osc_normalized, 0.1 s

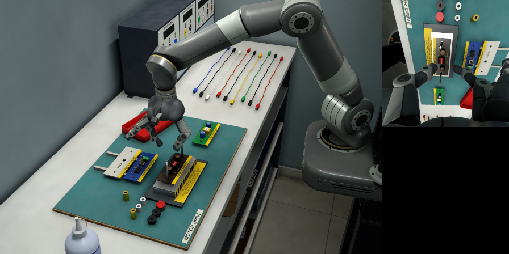R 591 139 179, 0 0 -100, 99 -10 0, 36, tips 0 -31 176, 30 124 157, 0 29 178, -30 125 157. Base. Camera 207 1214 992, 23 -80 -55, -96 -27 -1

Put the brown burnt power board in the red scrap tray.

[-0.027, -0.031, -0.015, 0.000, 0.000, 0.000, 0.52, 0.000, 0.000, 0.000, 0.000, 0.000, 0.000, 0.000, 0.000, 0.000, 0.000, 0.000, 0.000, 0.000, 0.000, 0.000]
